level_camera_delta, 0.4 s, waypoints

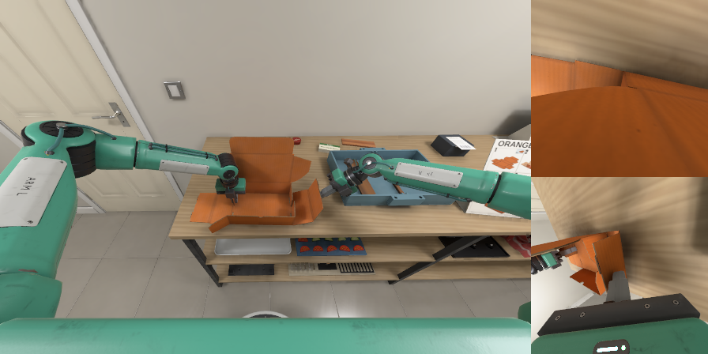R 214 546 431, -66 75 0, 75 66 -1, 0. L -134 616 463, 0 100 7, 100 0 1, 2. Base. Head 0 46. Camera 1493, 0 72 70, 100 0 0

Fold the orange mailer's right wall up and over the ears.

R477499502501501512540 L501511499500501500498 B500500500
